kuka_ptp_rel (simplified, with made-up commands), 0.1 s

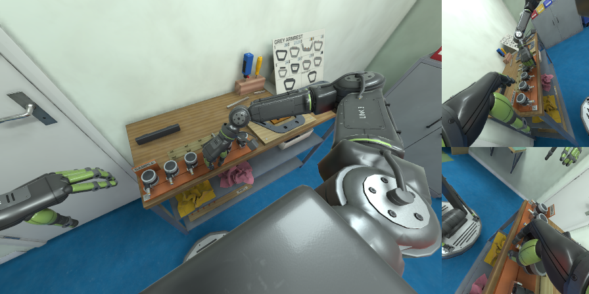R joints 91 62 -113 117 110 -43 -49, 356 -171 45, -2 0 -100, 2 100 0, 6, tips 15 32 124, 15 62 125, 7 43 73, -10 40 65, -21 39 59. L joints 56 84 -54 134 114 -44 -31, 335 170 197, 10 -29 -95, -33 89 -31, 96, tips 15 12 123, 21 -106 124, 4 -106 125, -13 -107 122, -28 -104 102. Torso joints 410. Base. Head -30 52. Camera 86 -37 552, 53 -31 -79, -50 -87 0

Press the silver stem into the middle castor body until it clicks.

R: PTP_REL {A1 -0.27, A2 -0.53, A3 0.53, A4 -1.30, A5 0.86, A6 -0.49, A7 -0.90}
R: GRIP(5.4)
